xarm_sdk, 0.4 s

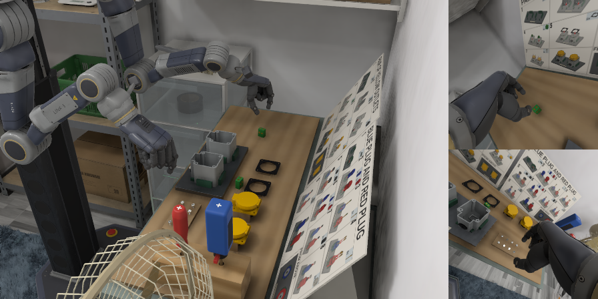R 399 -185 162, 0 0 -100, 100 -1 0, 26, tips 15 18 124, 15 75 125, 6 43 74, -10 41 66, -21 39 60. L 542 256 116, 20 0 -98, -60 -79 -12, 17, tips 15 -24 124, 15 -69 125, 6 -44 74, -10 -40 66, -21 -39 59. Base. Camera 806 -897 743, -27 79 -55, 95 31 -1
right.set_servo_cartesian([399.1, -184.9, 162.1, 180.0, 0.1, 89.4])
right.set_gripper_position(231)
right.move_thumb(14.9, 18.1, 124.5)
right.move_index(15.2, 75.1, 125.1)
right.move_middle(6.2, 43.2, 74.0)
right.move_ring(-10.0, 40.6, 65.6)
right.move_little(-21.4, 38.7, 59.8)
left.set_servo_cartesian([542.4, 255.7, 116.1, -172.8, -9.1, -38.1])
left.set_gripper_position(150)
left.move_thumb(14.6, -24.3, 124.1)
left.move_index(15.2, -69.0, 125.2)
left.move_middle(6.3, -43.6, 74.4)
left.move_ring(-9.7, -40.3, 66.1)
left.move_little(-21.3, -39.1, 59.4)
base.move(0.0, 0.0, 0.0)

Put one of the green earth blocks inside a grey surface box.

right.set_servo_cartesian([399.1, -184.7, 162.1, 180.0, 0.1, 89.4])
right.set_gripper_position(232)
right.move_thumb(14.7, 17.9, 124.5)
right.move_index(15.1, 75.0, 125.1)
right.move_middle(6.1, 43.2, 74.2)
right.move_ring(-10.0, 40.6, 65.7)
right.move_little(-21.2, 38.6, 59.8)
left.set_servo_cartesian([542.6, 254.9, 100.0, -170.7, -1.5, -23.1])
left.set_gripper_position(153)
left.move_thumb(14.5, -24.6, 124.2)
left.move_index(14.7, -69.0, 125.2)
left.move_middle(6.2, -43.5, 74.2)
left.move_ring(-9.7, -40.3, 66.2)
left.move_little(-20.9, -39.0, 58.8)
base.move(0.1, 0.0, 0.0)
